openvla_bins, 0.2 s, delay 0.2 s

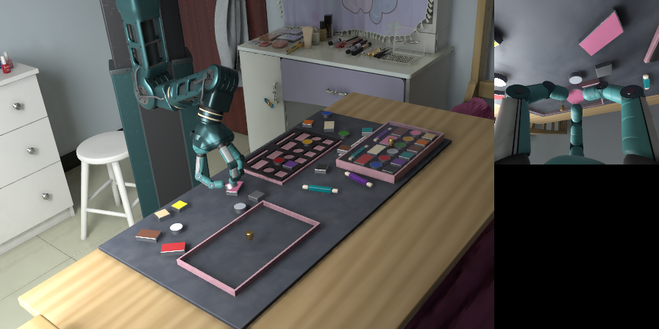R -36 47 1314, 38 92 7, 91 -37 -17, 24, tips 0 -22 136, 17 10 136, -16 10 136. Base. Camera 730, -10 -88 -47

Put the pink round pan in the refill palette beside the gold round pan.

142 118 143 152 174 117 17 128 128 128 128 128 128 128 128 128 128 128 128
